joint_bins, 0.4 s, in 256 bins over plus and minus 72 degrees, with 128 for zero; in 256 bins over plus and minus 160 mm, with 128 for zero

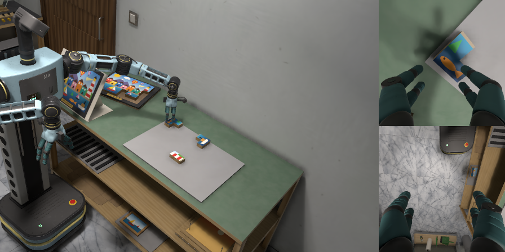R joints 113 48 -97 102 -73 97 144, 463 -191 289, 0 0 -100, 0 100 0, 112, tips 19 -66 131, 19 66 131, -19 66 131, -19 -66 131. L joints 66 68 -75 45 -91 78 -75, 455 627 59, 0 0 -100, 63 -78 0, 68, tips 18 42 131, 19 -42 131, -19 -42 131, -19 42 131. Torso joints 702. Base. Camera 1406 -850 1301, -38 71 -59, 81 56 15

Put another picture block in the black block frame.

128 129 128 129 128 128 129 255 128 128 128 128 128 128 128 128 128 128 128 128 128 129 128 130 128 128 128 157 128 128 128 128 128 128 128 128 128 128 128 128 128 163 126 128
